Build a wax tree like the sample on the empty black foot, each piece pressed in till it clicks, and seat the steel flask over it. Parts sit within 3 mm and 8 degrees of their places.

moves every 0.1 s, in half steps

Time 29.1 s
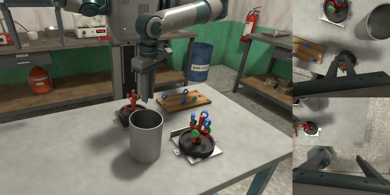C531 R412549414500600500405500468128e344495463 L502596406500600501439501421024e569517460

L454518494498488501500e451514486
L473518502e475512494
Le486504497
hold
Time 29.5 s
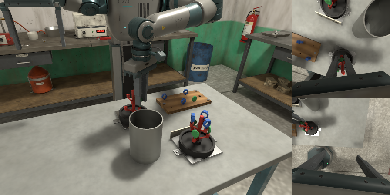C531 R412549414500600500405500468128e344494463 L498598406500600500442500419024e564518459

hold
hold
hold
L502502503
L500504504
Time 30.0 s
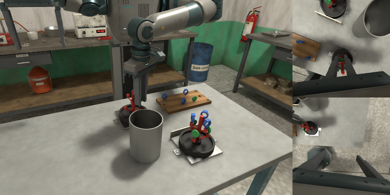C531 R412549414500600500405500468128e344494463 L498598406500600500442500419024e564518459

L500510504
L499512503
L501516502
L501518502
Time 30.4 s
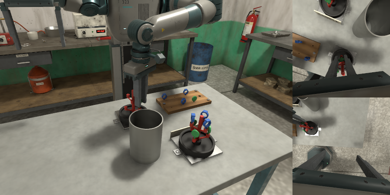C531 R412549414500600500405500468128e344494463 L498600406500600500442500419024e564519459

L502524503
L501524502
hold
hold
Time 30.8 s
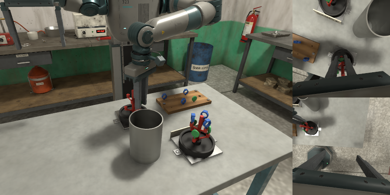C531 R412549414500600500405500468128e344494463 L498602406500600500442500419024e563521459

L499510503
L499502503
L500498504
L500494504
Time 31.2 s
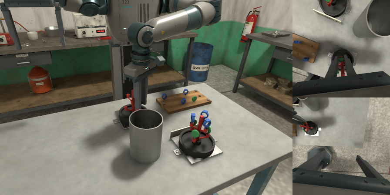C531 R412549414500600500405500468128e344495463 L498602406500600501442501419024e563521458

hold
hold
hold
hold
L499494503500500500517
